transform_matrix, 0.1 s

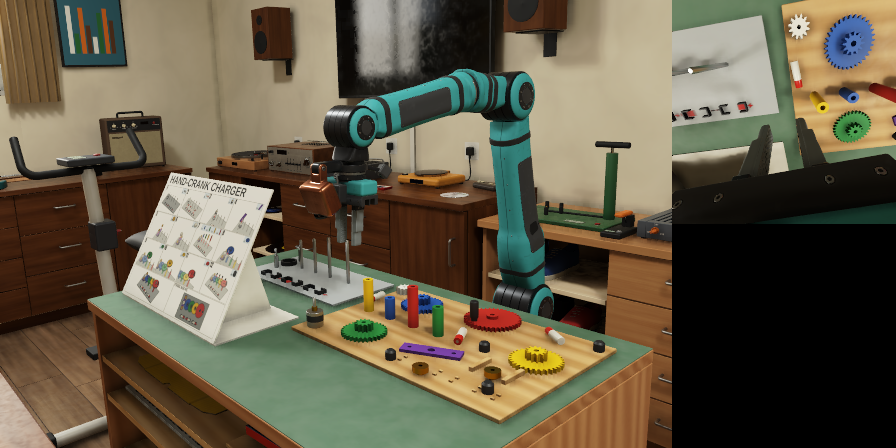R 724 67 145, 5 -1 -100, -14 99 -2, 30. Camera 1467 1043 446, -58 -79 -22, -80 60 -4
matrix: -0.989 -0.139 0.054 0.724 -0.140 0.990 -0.010 0.067 -0.052 -0.017 -0.999 0.145; gripper: 0.030

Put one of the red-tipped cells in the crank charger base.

matrix: -0.987 -0.162 0.011 0.689 -0.162 0.987 -0.002 0.086 -0.011 -0.004 -1.000 0.082; gripper: 0.028
